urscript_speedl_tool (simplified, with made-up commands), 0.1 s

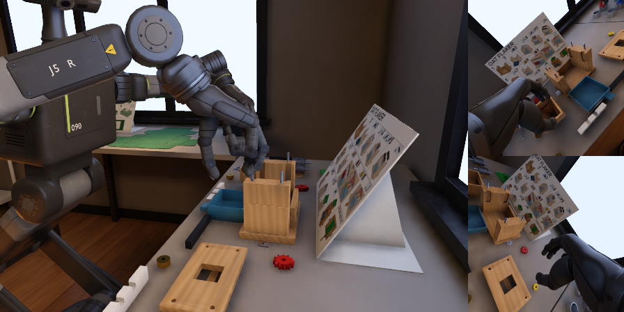R -8 157 471, 1 100 0, 96 -1 29, 39, tips 15 19 124, 24 74 125, 6 74 125, -10 40 66, -22 39 59. L 6 181 897, -5 99 -10, -84 2 54, 44, tips 15 -18 124, 24 -76 126, 6 -77 125, -10 -40 66, -21 -39 60. Base. Camera 377, -1 28 96, 100 2 0

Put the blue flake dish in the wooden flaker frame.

right: speedl(in_tool([0.000, 0.000, 0.000, 0.00, 0.00, 0.00]), a=5)
right: rq_move(151)
right: set_thumb([0.000, 0.000, 0.000])
right: set_index([0.000, 0.000, 0.000])
right: set_middle([0.000, 0.000, 0.000])
right: set_ring([0.000, 0.000, 0.000])
right: set_little([0.000, 0.000, 0.000])
left: speedl(in_tool([0.187, 0.067, 0.141, 0.08, 0.12, -0.42]), a=5)
left: rq_move(147)
left: set_thumb([0.000, -0.022, -0.001])
left: set_index([0.000, 0.000, 0.000])
left: set_middle([0.000, 0.015, 0.000])
left: set_ring([0.000, 0.000, 0.000])
left: set_little([0.000, 0.000, 0.000])
set_base([0.000, 0.000, 0.00])
